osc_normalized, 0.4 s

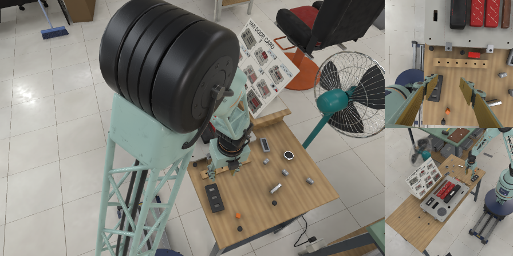R 299 -446 107, 2 -2 -100, -9 -100 1, 74. Base. Camera -38 -177 1036, 53 -21 -82, -36 -93 0

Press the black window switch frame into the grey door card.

[-0.314, 0.276, -0.100, 0.003, -0.003, -0.040, 0.16, 0.000, 0.000, 0.000]
